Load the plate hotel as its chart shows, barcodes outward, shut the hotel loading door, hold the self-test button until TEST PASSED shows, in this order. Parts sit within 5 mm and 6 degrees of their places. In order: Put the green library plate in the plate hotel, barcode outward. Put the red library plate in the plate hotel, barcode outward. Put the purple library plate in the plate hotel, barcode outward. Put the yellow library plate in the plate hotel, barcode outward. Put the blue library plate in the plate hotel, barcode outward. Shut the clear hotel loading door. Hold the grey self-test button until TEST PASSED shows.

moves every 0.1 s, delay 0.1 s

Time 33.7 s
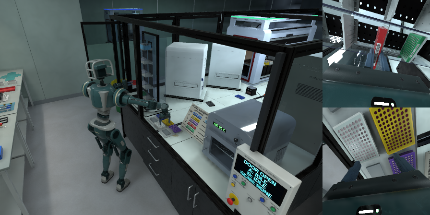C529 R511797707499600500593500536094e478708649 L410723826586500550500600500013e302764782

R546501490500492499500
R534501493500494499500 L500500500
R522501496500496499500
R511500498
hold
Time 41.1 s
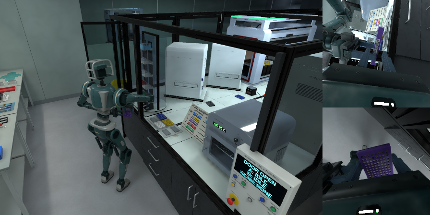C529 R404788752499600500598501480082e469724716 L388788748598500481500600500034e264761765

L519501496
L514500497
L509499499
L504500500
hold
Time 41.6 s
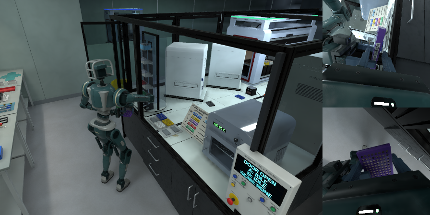C529 R404788752499600500598501480082e469724716 L396788747598500481500600500034e270766764

hold
L500500500500500500473
hold
hold
hold
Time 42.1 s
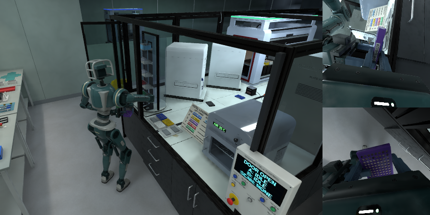C529 R404788752500600500598501480082e469724716 L396788747598500481500600500015e271766764

hold
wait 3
R500499500500500500514
R500499500500500500512
hold
hold
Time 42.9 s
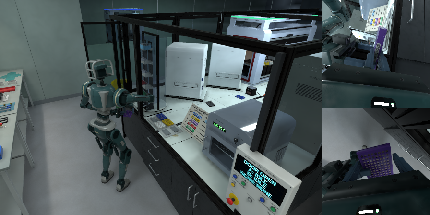C529 R404788752500600501598500480094e469724716 L396788747598500481500600500013e271766764

R500492500
R500477500
R503475495 L500499506500499500500
R509487485 L499498518500496500500
R516502474499502500500 L498494532500492500500
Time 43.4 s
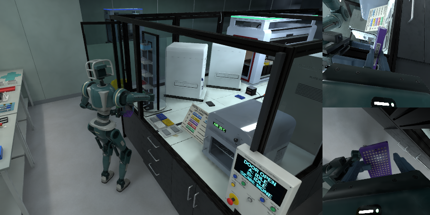C529 R404781751500600501598500480094e470721716 L396788748598500482500600500013e271766764

R523511465499505500500e519498461 L497488542500490500500
R527520462500509500500 L497477543500489500500
R529527464500513500500 L496463538500489500500
R532531467499517500500 L495451532499490499500
R534526475500520500500 L494451528500491499500
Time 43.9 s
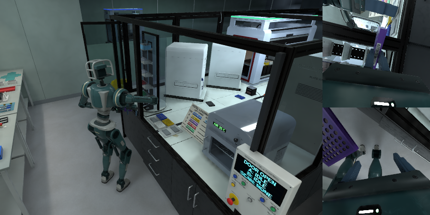C529 R416788734500600500595500468094e479721694 L394778767600500499500600500013e266763764

R539520481500523499500 L494450527500491499500
R545514487499526499500 L494449527500491500500
R549507492500529500500 L495449528500491500500e501497507
R551503496500531500500 L495450528500491499500e504496512
R553501498500532500500 L494450528500491499500e507496515
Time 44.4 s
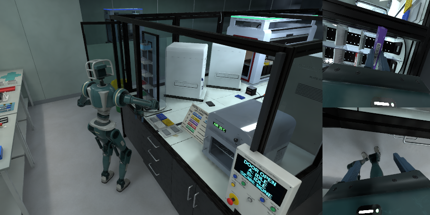C529 R438797724500600500571500430094e481718668 L391751782599501515499600500013e263761765

R554500499500532499500 L494450527500491500500
R553500498499531499500 L495451527500492500500
R553500499499532500500 L496450529500492499500
R552501499500532500500 L496450529500491500500
R553501498500532499500 L495449528500491500500e520484531
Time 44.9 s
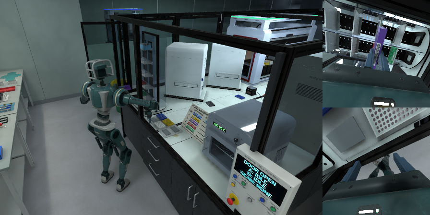C529 R467798723500600500520500402094e479713656 L388724797595500530500600500013e269757776

R552501498500531499500 L494449526500491500500e519480532
R552501499500532500500 L493450526501491500500e519477531
R551502499500532500500 L496452525501492500500e523476529
R551502499500532499500 L501455525500493500500e527476527
R551502499500532499500 L514463525500494499500e534480524
